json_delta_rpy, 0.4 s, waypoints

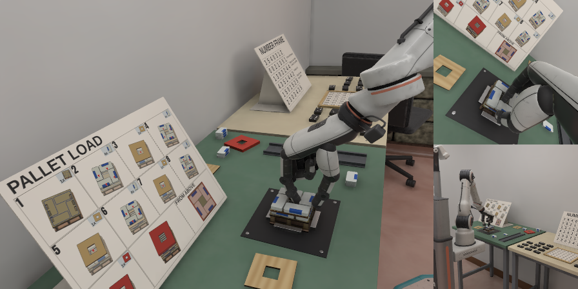R 526 263 61, 0 0 -100, 100 -2 0, 10, tips 22 45 176, 22 88 178, 10 64 90, -14 60 80, -31 59 72. Base. Camera 419 871 483, 41 -81 -42, -90 -42 -9

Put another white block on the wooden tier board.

{"arm": {"position": {"x": 0.4, "y": 0.0, "z": 8.2}, "grip": 0.11, "thumb": {"thumb_x": -0.4, "thumb_y": -3.8, "thumb_z": 0.2}, "index": {"index_x": -1.1, "index_y": 3.5, "index_z": 0.1}, "middle": {"middle_x": -0.1, "middle_y": -0.5, "middle_z": 0.2}, "ring": {"ring_x": -0.5, "ring_y": -0.3, "ring_z": -0.2}, "little": {"little_x": 0.6, "little_y": -0.2, "little_z": 0.3}}, "base": {"forward": 0.1, "left": 0.1, "turn_left": 0.0}}
